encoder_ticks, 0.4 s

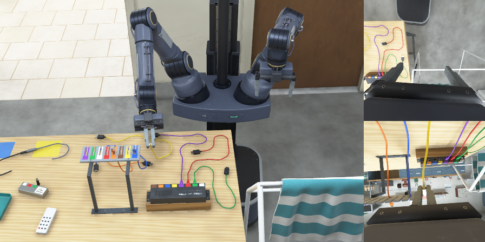R joints 6 21 -3 108 -34 -20 7, 627 -252 166, 92 17 -35, -19 98 -1, 10. L joints -18 26 -1 53 -20 107 13, 494 196 321, 0 0 -100, 0 100 0, 110. Torso joints 453. Base. Camera 1966 28 1390, -77 -9 -63, -9 100 -3
2115,2291,2014,3278,1660,1825,2131,10,1839,2342,2037,2650,1826,3261,2193,110,453,0,0,2048

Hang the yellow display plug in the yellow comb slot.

2199,2299,2003,3290,1639,1578,2131,0,1839,2342,2037,2650,1826,3260,2193,110,453,0,0,2048
